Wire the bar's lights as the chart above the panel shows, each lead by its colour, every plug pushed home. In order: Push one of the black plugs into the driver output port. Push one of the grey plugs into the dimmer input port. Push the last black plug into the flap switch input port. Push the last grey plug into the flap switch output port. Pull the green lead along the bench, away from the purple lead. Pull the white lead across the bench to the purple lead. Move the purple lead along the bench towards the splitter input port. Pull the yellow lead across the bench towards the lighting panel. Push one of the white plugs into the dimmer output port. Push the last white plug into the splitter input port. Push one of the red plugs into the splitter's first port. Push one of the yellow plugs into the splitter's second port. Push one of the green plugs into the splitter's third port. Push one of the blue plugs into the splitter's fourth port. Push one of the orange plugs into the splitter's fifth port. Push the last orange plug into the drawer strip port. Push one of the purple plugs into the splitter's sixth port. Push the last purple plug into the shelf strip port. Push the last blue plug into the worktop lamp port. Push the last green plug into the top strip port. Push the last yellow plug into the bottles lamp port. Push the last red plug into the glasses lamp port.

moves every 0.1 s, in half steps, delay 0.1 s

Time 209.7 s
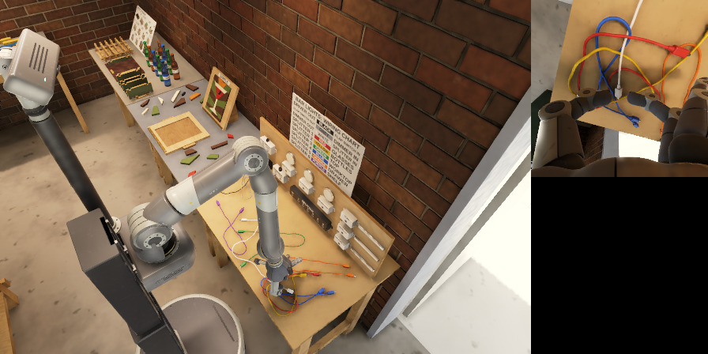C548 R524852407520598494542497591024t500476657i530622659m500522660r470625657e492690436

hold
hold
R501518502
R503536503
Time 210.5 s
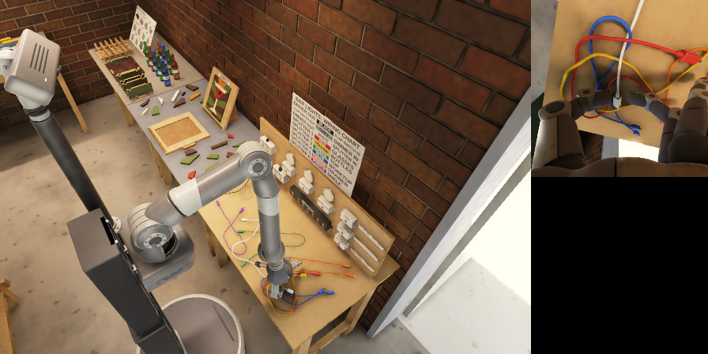C548 R524861408520598494542497591024t500476657i530622659m500522660r470625657e495700439

R500514500
hold
hold
Rt500504500i500502498m500495500
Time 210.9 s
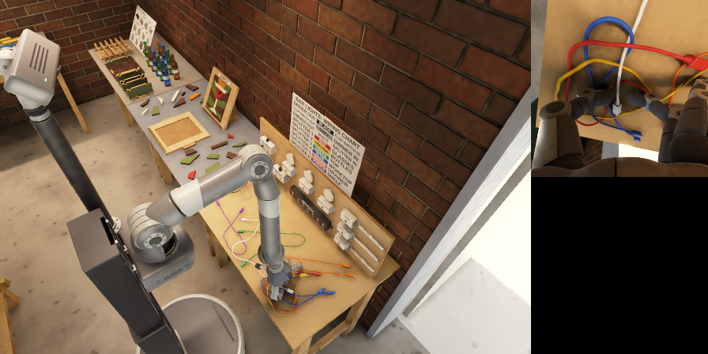C548 R524863408520598494542497591023t500476657i530622659m500522660r470625657e496702440

hold
Rm500495500
Rt500503500m500495500
Rt500503500m500495500
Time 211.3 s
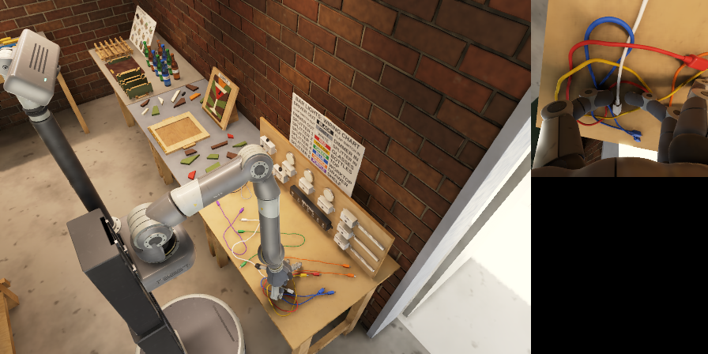C548 R524863408520598494542497591015t500479657i530621660m500517660r470625657e496702440

Rt500503500m500495500
Rt500504500m500495500
Rt500504500m500495500
Rt500504500m500495500
